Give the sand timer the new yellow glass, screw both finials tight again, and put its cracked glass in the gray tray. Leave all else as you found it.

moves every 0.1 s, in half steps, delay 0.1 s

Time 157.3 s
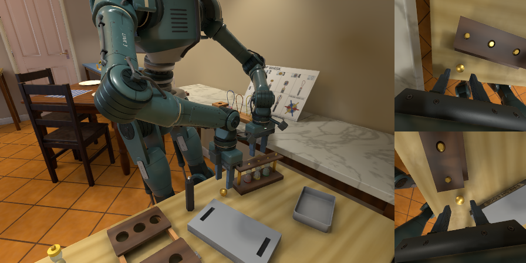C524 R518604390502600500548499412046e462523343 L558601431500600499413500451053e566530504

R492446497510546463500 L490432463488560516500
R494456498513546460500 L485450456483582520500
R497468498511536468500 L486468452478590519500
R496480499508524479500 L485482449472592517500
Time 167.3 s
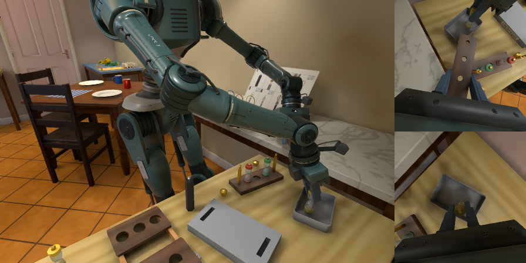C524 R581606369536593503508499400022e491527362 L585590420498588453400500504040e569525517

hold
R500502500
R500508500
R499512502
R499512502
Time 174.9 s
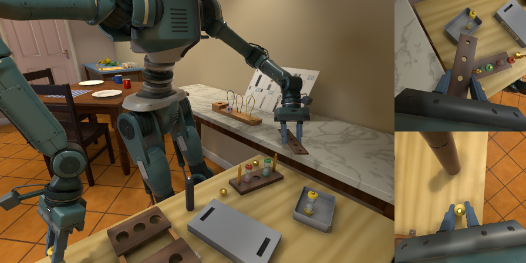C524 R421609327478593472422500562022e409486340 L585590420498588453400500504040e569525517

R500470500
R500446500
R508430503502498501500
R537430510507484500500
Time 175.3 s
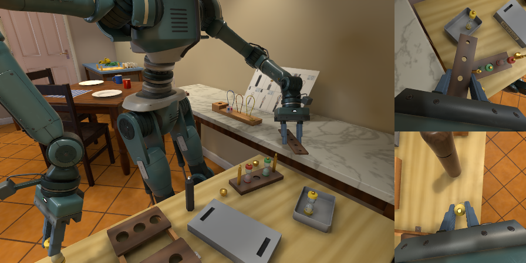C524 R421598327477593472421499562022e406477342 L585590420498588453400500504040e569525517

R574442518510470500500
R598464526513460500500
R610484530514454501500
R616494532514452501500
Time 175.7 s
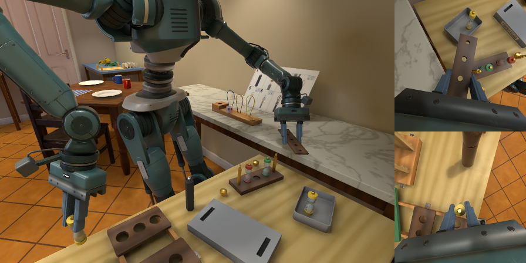C524 R440590332485596475408495538022e406476342 L585590420498588453400500504040e569525517

R616494532513452500500
R616494532511452498500
R616494532510452497500
R616492532510450497500
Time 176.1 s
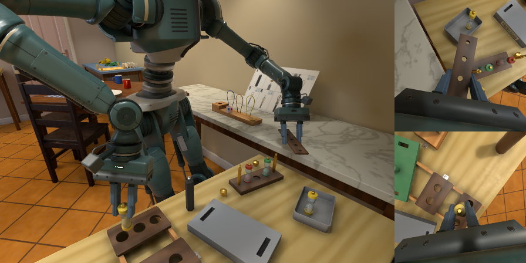C524 R464589339494598480400494503022e412487339 L585590420498588453400500504040e569525517

R614492531508450496500
R614492531508450496500
R614492535505450496500
R612492541504450495500e567552490
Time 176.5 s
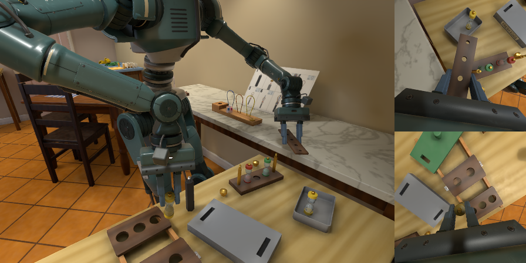C524 R488587346503599485406497466022e422500336 L585590420498588453400500504040e569525517

R609492551505450494500
R602492561503450492500
R593492572500448493500
R587490580499448492500
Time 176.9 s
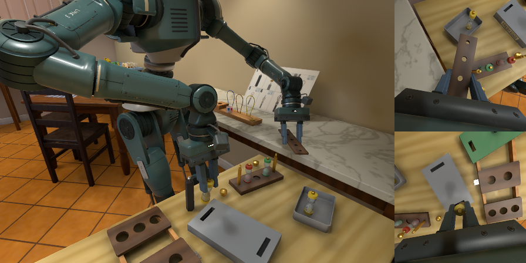C524 R510585358513599489425502434022e437510336 L585590420498588453400500504040e569525517

R583490587499450492500
R577490590499452492500
R575490591499452492500
R576490592497452490500e583526522
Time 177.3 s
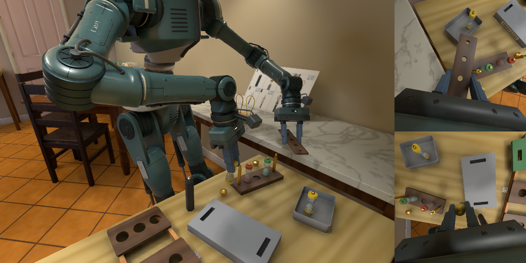C524 R527583377522597495454505412022e453518339 L585590420498588453400500504040e569525517

R576490592496452489500e585520526
R576490592494452488500e586518532
R573492592494452488500
R571496588491454488500
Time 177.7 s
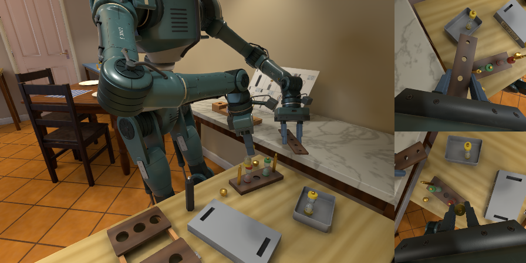C524 R543581396530595500488504401022e471522346 L585590420498588453400500504040e569525517

R564504578491458488500
R542534551494472491500
R519562522
R502578504
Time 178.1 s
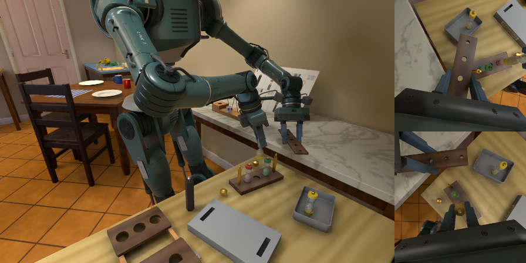C524 R552588408536593503509499400022e480526353 L585590420498588453400500504040e569525517

R498578499
R498566499
R498550499
R498528499
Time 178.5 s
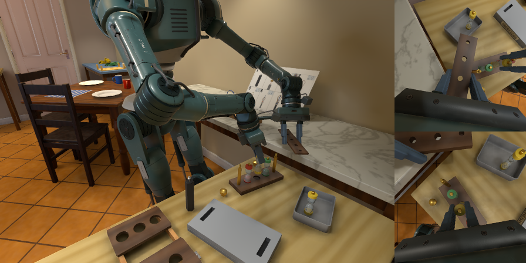C524 R552601408536593503508500400022e479532357 L585590420498588453400500504040e569525517

R498514499
hold
R500500500
hold
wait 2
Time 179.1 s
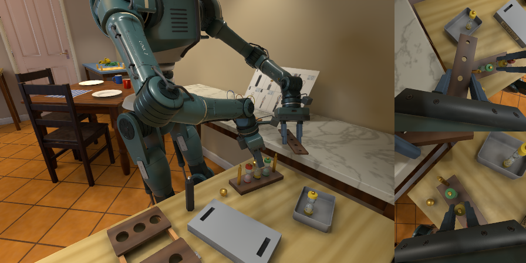C524 R552603408536593503508500400022e479532358 L585590420498588453400500504040e569525517

R500502500
R499504502
R499508502
R500510500
R500512500
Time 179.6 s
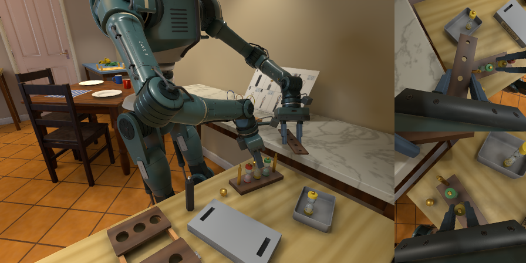C524 R552605408536593503508500400022e478533358 L585590420498588453400500504040e569525517

R499512502
R500500500
R500494500
hold
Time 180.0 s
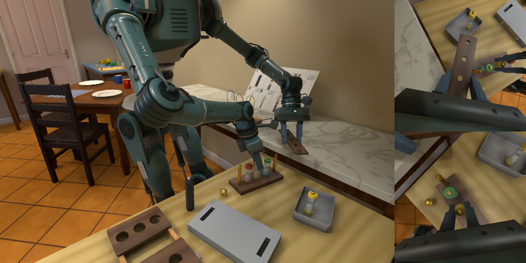C524 R552605408536593503508500400022e478533358 L585590420498588453400500504040e569525517

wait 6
R498502499
R498506499
R500512500
R500514500499500502500
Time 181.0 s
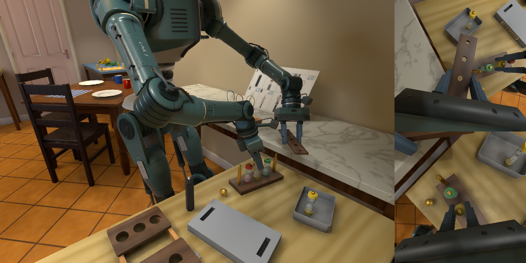C524 R552606408536593503508500400022e478534359 L585590420498588453400500504040e569525517

R500500500500500500500
R498500499500500500500
hold
hold
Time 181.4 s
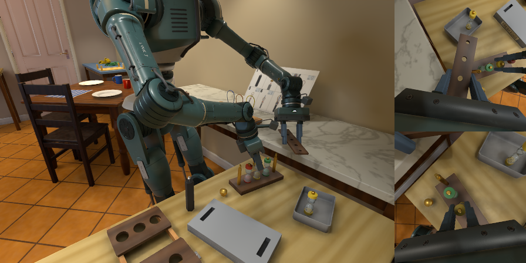C524 R552606408536593503508500400022e478534359 L585590420498588453400500504040e569525517

hold
hold
R500500500499500502514
hold
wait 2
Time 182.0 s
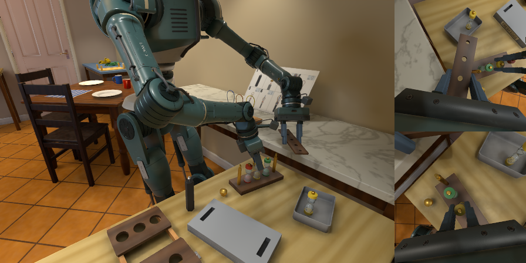C524 R552606408536593503508500400022e478534359 L585590420498588453400500504040e569525517

hold
hold
hold
R500486500
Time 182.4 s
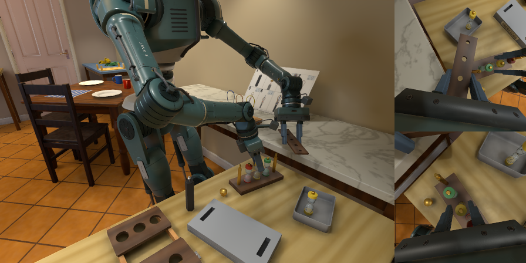C524 R552606408536593503508500400036e478534359 L585590420498588453400500504040e569525517

R500468500500500500510
R500444497 L488500496503510500500
R494424495 L470502487504526498500
R470434483497490508500 L445502477507548498500
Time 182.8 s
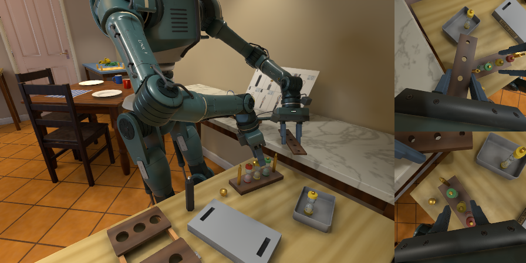C524 R551595407536593503508500400046e478530355 L582590418495589455401500513040e569525515

R436470465492476521500 L425502467507566498500
R412498451487466530500 L412502461506578499500
R405510449489464532500 L407502461503584502500
R404518448490462533500 L410504463498582506500
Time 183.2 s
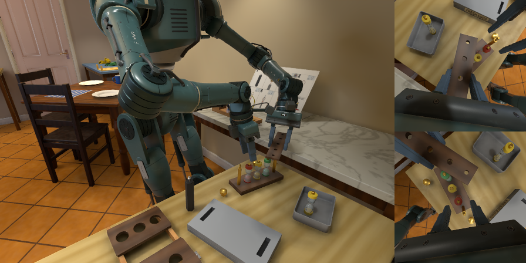C524 R535592399518598501530496405046e472523347 L564591411474591467421500562040e569525502

R405522449494460535500 L418504466494576508500
R424540461497470528500 L439514475494556505500
R454562475498484513500e487504498 L465530486496532502500
R477568488 L485536496499512502500
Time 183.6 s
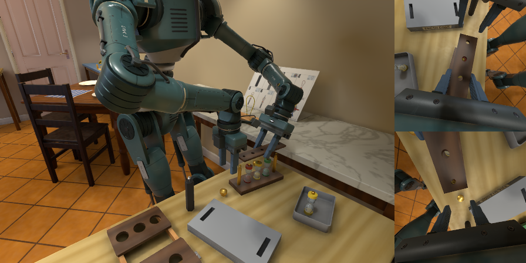C524 R519601390500600500550500413046e467520343 L551595405459589478453500588040e566527490

R494556495 L497530498499502502500
R500534500 L500522500
R500514500 L500516500
L500510500
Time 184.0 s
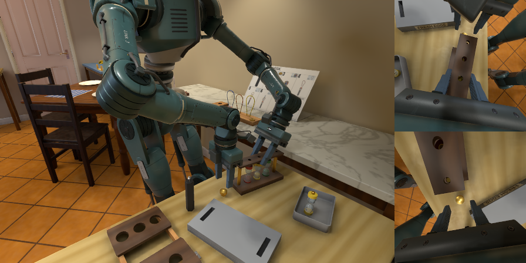C524 R519609390500600500550500413046e467523345 L551600405458588478454500589040e564529488

hold
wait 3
L503500500
L503504500
L501508498
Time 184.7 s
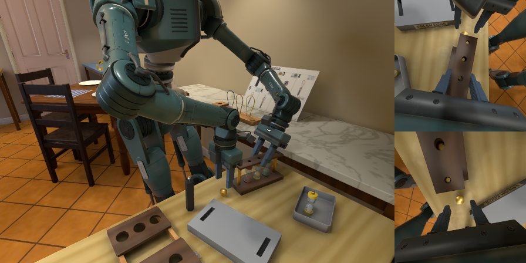C524 R518608390500600500550500413046e467523345 L551601405458588478453500588040e564529488

L500512500
L500512500
L500516500
L500500500
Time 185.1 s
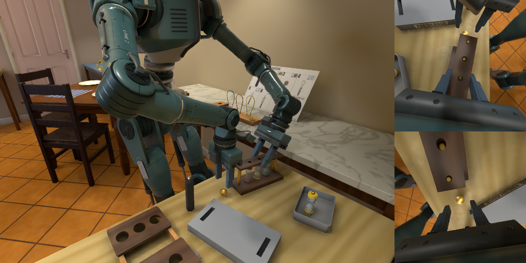C524 R518608390501600500550499413046e467523345 L551601405458588478453500589040e563529487

hold
hold
hold
hold
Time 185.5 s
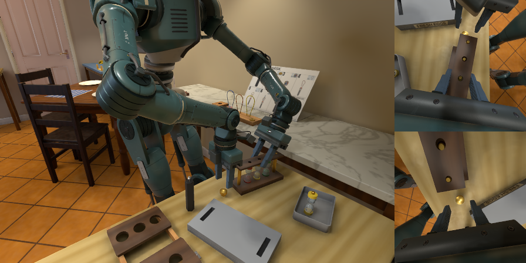C524 R518608390500600500550500413046e467523345 L551601405458588478453500589040e563530488

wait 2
L499498502
L499500502500502500500
L500506500
L500510500
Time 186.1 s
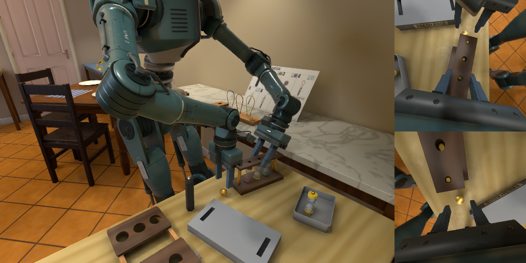C524 R518608390501600500550500413046e467523345 L551601405458588478454500589040e563530487

L499514502
L499510502
L500504500
hold
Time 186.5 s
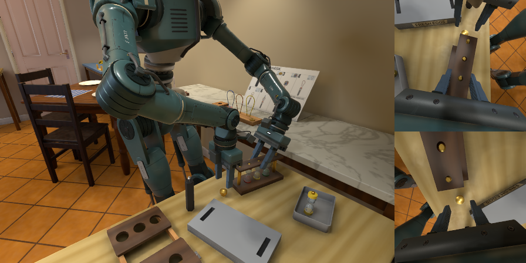C524 R518608390501600500550499413046e467523345 L551603405458588478454500589040e563530487

hold
L500500500
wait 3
L500500500500500500516
hold
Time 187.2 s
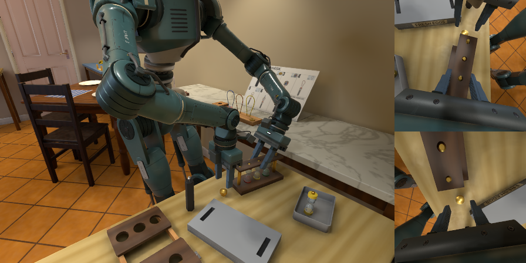C524 R518608390500600500550500413046e467523345 L551603405458588478454500589042e563530487

hold
hold
L500498500
L500480500
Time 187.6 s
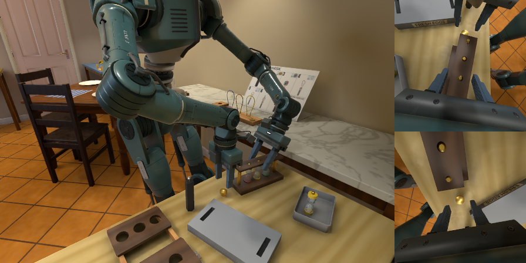C524 R518608390501600500550500413046e467523345 L551603405458588478454500589056e563530487

L502458501501498498490
L504444511508484499500
L508444523520468497500
L509466534531446496500
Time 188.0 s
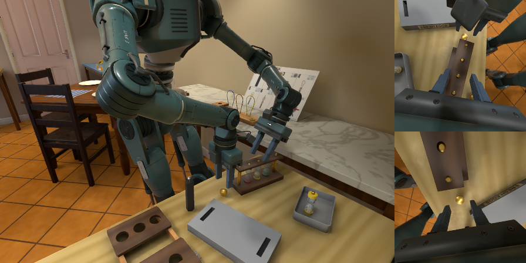C524 R518608390501600500550500413046e467523345 L552592408461590480444495583046e567526491

L510490543539426492500
L513506550540414490500
L515508551538410489500
L515510551534408488500
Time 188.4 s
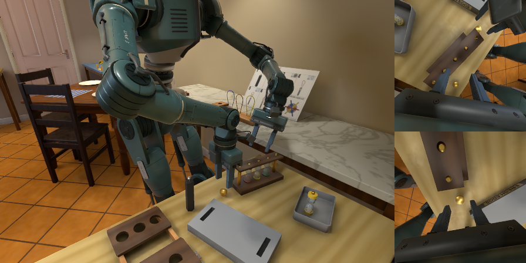C524 R518608390500600500550500413046e467523345 L554592417477597488408483535046e570524497

L513510550529408484500
L515512546524406481500
L513516542520408480500
L511538536515430484500
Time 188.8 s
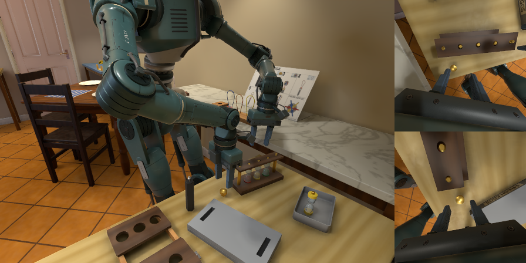C524 R518608390500600500550500413046e467523345 L557595427495600496406494468046e569525502

L506560529508456489500
L501562518504480495500
L500550507501494498500
L500530500
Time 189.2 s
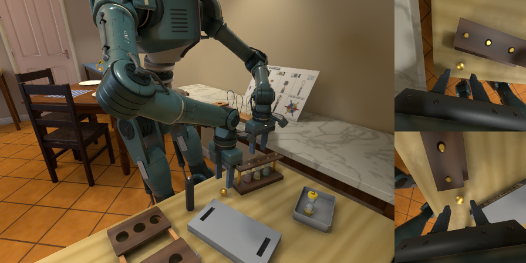C524 R518608390500600500550500413046e467523345 L558606431500600500414500449046e566530503

L501516498
hold
hold
hold
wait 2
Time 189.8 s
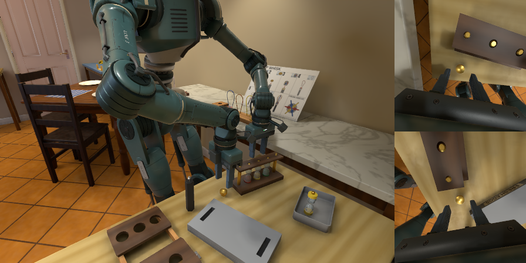C524 R518608390501600500550500413046e467523345 L558608431500600500414500449046e565531502

R500516500 L499516502
R502532501 L499532502
R502538501 L499540502
R502536501 L500536500
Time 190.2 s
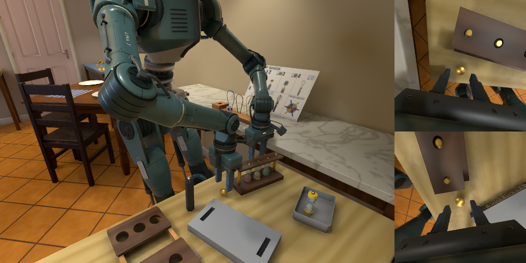C524 R519614390500600500550500413046e468525346 L558613431500600500414500449046e563533502

R500534500 L500534500
R500530500 L500530500
R500518500 L500518500
hold
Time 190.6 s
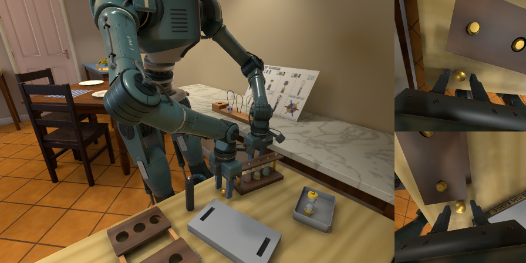C524 R519620390500600500550500413046e468528349 L558619432500600500414500449046e561535500

hold
R500500500500500500460 L500500500500500500460
R500500500500500500460 L500500500500500500460
R500500500500500500460 L500500500500500500460
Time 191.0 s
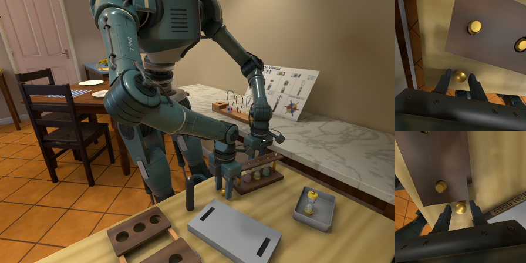C524 R519620390500600500550500413033e468528349 L558620432500600500414500449032e561535500

R500500500500500500467
hold
hold
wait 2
R500478500 L500476500
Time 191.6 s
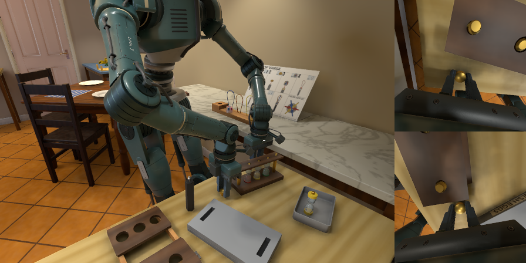C524 R519620390501600500550500413024e468528349 L558620432500600500414500449024e561535500

R500452500 L500448500
R503426500 L501418498
R502410501 L501404498
R505398504 L508394493500498500500
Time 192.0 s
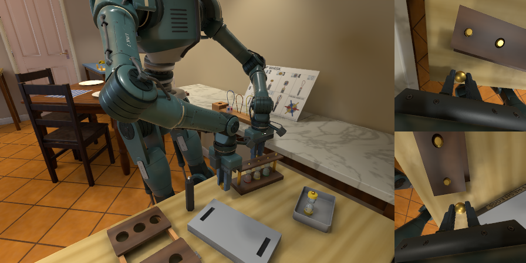C524 R519608390501600500550499413024e467522344 L558607431501600500414500449024e566530503

R511400506500496500500 L511400488502490501500
R519426512500468500500 L512432484502456501500
R526456515500436503500e540468497 L510468483500422500500
R534478521500414503500 L510490483500404500500
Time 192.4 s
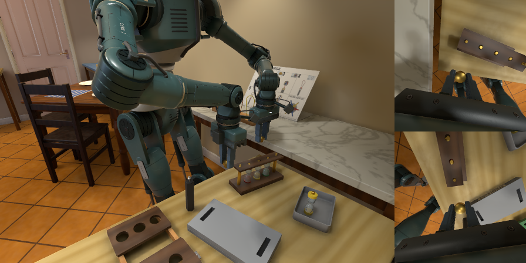C524 R521591392501600500563499422024e470515341 L560590429500600500426500432024e568527503

R539488522499408502500 L514494481500400500500
R538494523500412500500 L514496478501400498500
R536496522500418500500 L515496476501400498500
R528498519500436500500 L516496475500400500500
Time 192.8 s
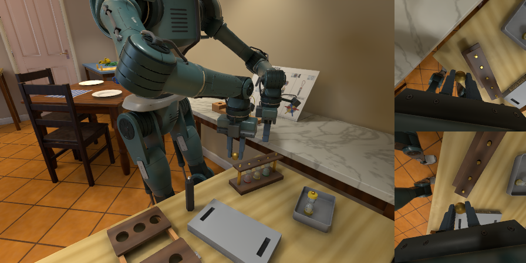C524 R529588396501600500597500475024e481512344 L563588425500600500489500401024e565531499

R520498513500456500500 L519498474498400499500
R510498507500478500500 L518498476500400497500
R504498501500490500500 L516498475501400498500
L516498475500406500500
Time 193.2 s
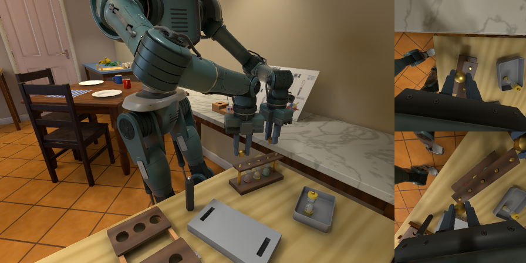C524 R533588399500600500600500503024e484511345 L567588420500600500559500419024e560535493

L517498478500412500500
L512498484501432498500
L507498490501456498500
L505498494498476499500
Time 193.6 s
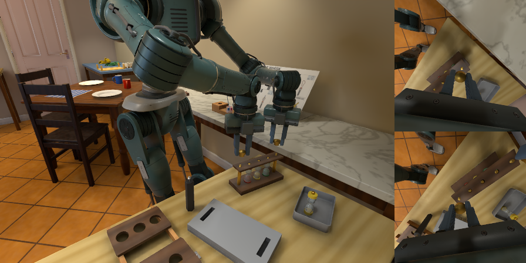C524 R533588398500600501600500504024e484510345 L569588415500600501593501463024e557536489

L502500497498490499500
hold
L498500499500500500500
hold
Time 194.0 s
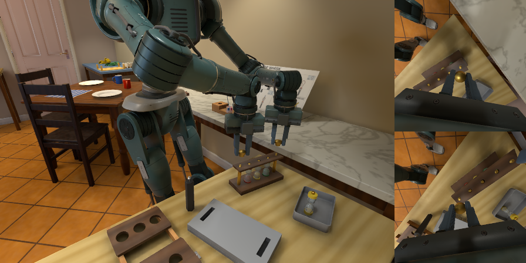C524 R533588398500600501600500503024e484510345 L570588415500600500595500470024e557537489

hold
hold
R499516502 L502516501
R498532503 L500532503
R498538503 L500536503
